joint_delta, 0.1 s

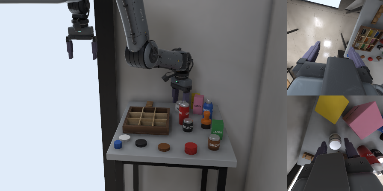R joints 8 6 27 70 -13 -80 34, 432 -445 47, 0 1 -100, -74 -67 0, 59. L joints 111 -8 -130 114 -43 4 -154, 320 -21 288, 0 0 -100, 0 -100 0, 94. Torso joints 653. Base. Camera -831 -408 555, 93 10 -35, 11 -99 0

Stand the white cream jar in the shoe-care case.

R501502497492502508500500 B500500500
